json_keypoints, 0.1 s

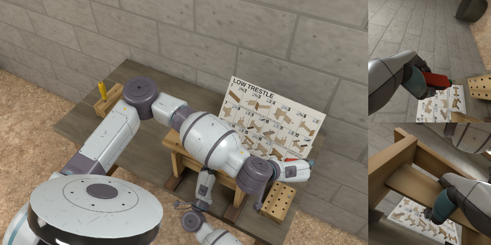R 660 1 100, 98 5 -19, 19 0 98, 23, tips 22 30 149, 31 80 151, 6 66 151. L 666 -280 284, 68 15 -72, -42 89 -21, 35, tips 19 -26 153, 30 -81 154, 6 -82 153. Base. Camera 7 -301 1222, 53 36 -77, 52 -85 -4
{"right": {"points": [542.4, -5.2, 123.4, 655.8, 0.9, 79.2, 664.1, 0.9, 121.0], "thumb": [22.3, 30.2, 149.3], "index": [31.0, 80.3, 150.9], "middle": [6.3, 66.2, 151.4]}, "left": {"points": [584.5, -297.2, 371.2, 654.0, -255.2, 278.7, 677.0, -304.1, 290.2], "thumb": [19.5, -26.1, 153.4], "index": [30.3, -81.4, 154.4], "middle": [5.7, -82.1, 153.3]}, "base": [0.0, 0.0, 0.000]}

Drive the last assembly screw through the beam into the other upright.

{"right": {"points": [542.2, -5.2, 124.7, 656.7, 1.0, 86.8, 662.2, 1.2, 113.4], "thumb": [25.6, 71.1, 135.4], "index": [29.8, 65.7, 147.6], "middle": [6.6, 59.5, 148.9]}, "left": {"points": [582.8, -298.5, 348.3, 655.8, -263.6, 257.4, 672.6, -299.1, 266.2], "thumb": [23.6, -56.1, 145.4], "index": [29.0, -66.0, 149.8], "middle": [6.6, -71.5, 149.3]}}
